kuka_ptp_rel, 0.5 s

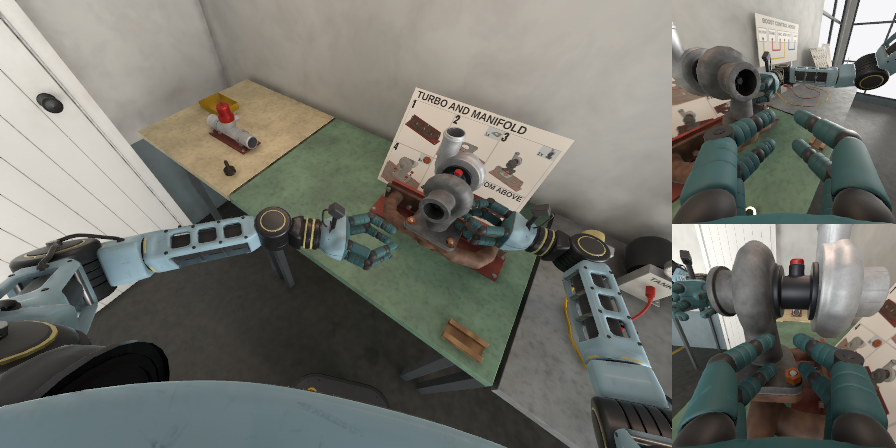R joints 15 32 -5 75 120 -76 0, 531 -207 177, 31 95 -5, 95 -31 0, 18, tips 19 -17 132, 19 17 131, -19 24 133, -19 -17 131. L joints 38 52 -69 117 135 -21 6, 400 -32 210, 15 -98 -14, -99 -15 0, 18, tips 19 18 131, 19 -17 131, -19 -17 131, -19 17 131. Torso joints 802. Base. Head 11 54. Camera 126 15 633, 57 12 -81, 20 -98 0

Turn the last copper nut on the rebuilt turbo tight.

R: PTP_REL {A1 1.11, A2 0.92, A3 0.83, A4 -2.73, A5 0.66, A6 -2.36, A7 -0.81}
R: GRIP(18.0)
R: SET_middle({middle_x 0.0, middle_y -6.7, middle_z -2.6})
L: PTP_REL {A1 -0.17, A2 0.10, A3 0.17, A4 0.05, A5 0.12, A6 -0.10, A7 -0.16}
